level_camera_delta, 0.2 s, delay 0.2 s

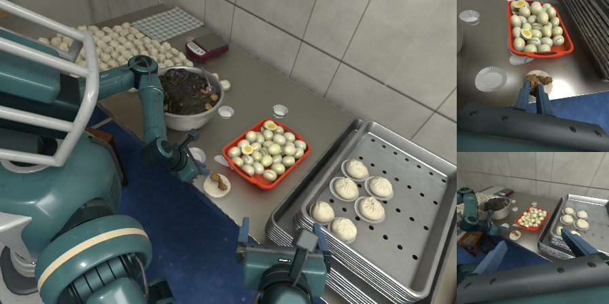R 150 467 232, 18 45 88, 98 -17 -12, 110. L 17 741 551, 59 73 35, 49 1 -87, 14. Base. Camera 1651, 10 76 64, 99 -12 0

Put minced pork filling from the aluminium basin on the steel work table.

R500500500 L503530470498497500499 B500500500
